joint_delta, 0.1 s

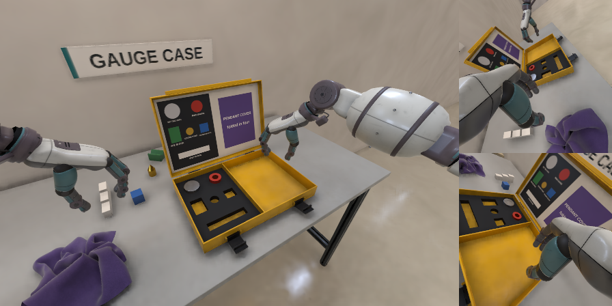R joints 108 46 -73 86 97 -65 -29, 828 -180 132, 0 -1 -100, 44 90 -1, 55, tips 22 20 153, 30 96 154, 6 96 154. L joints -25 97 59 128 98 -54 -4, 566 302 190, 0 1 -100, -67 74 1, 54, tips 21 -21 153, 34 -95 154, 9 -95 155. Torso joints 393. Base. Head 0 35. Camera 238 0 541, 82 0 -57, -1 -100 0

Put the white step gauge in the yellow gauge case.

R500500500500500500500501t500500500i500500500m500500500 L503493499493504493487499t500500500i500500500m500500500 B500500500
